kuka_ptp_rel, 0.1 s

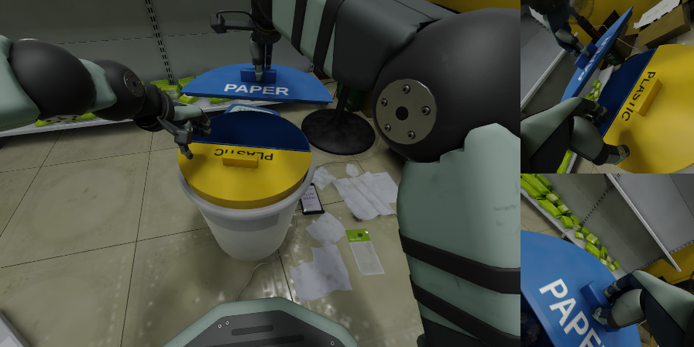R joints 147 -12 15 57 17 -50 5, 636 -55 557, 3 2 -100, 100 -4 3, 11, tips 13 24 105, 17 49 106, 3 48 105, -10 45 102. L joints 159 24 41 111 31 -17 -25, 499 85 478, 7 -4 -100, -90 44 -8, 50, tips 13 -9 104, 18 -71 105, 4 -71 105, -11 -71 102. Torso joints 52. Base. Head -6 48. Camera 131 -8 784, 66 -7 -74, -10 -99 0

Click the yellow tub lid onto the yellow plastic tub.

R: PTP_REL {A1 0.00, A2 -0.21, A3 0.87, A4 2.76, A5 0.23, A6 2.76, A7 0.89}
R: GRIP(0.0)
L: PTP_REL {A1 0.85, A2 3.78, A3 -2.11, A4 1.01, A5 -0.35, A6 1.06, A7 -3.49}
